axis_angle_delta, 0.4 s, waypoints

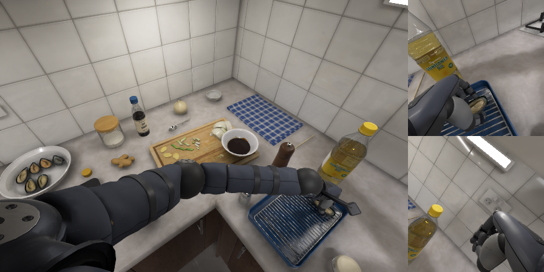R 586 -328 317, 40 -8 -91, 89 -20 40, 0, tips 21 44 80, 17 48 125, 6 44 74, -10 40 66, -22 39 60. L 531 -216 35, -12 -29 -95, -87 49 -4, 17, tips 16 -25 124, 15 -70 125, 7 -44 67, -10 -41 60, -22 -40 54. Base. Head 25 46. Camera 123 34 650, 63 29 -72, 42 -91 0

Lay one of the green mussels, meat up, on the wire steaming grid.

right position: 0.0 0.0 0.0; thumb: 0.0 0.0 0.0; index: 0.0 -0.1 0.0; middle: 0.0 0.0 0.1; ring: -0.1 0.0 0.1; little: 0.0 -0.1 0.1
left position: 0.1 0.0 -0.1; gripper: 2.3; thumb: 0.0 0.5 0.0; index: 0.0 -0.5 0.0; middle: 0.0 0.0 0.0; ring: 0.0 0.0 -0.1; little: 0.0 0.0 0.0
base: 0.0 0.0 0.0
head: -0.1 0.0
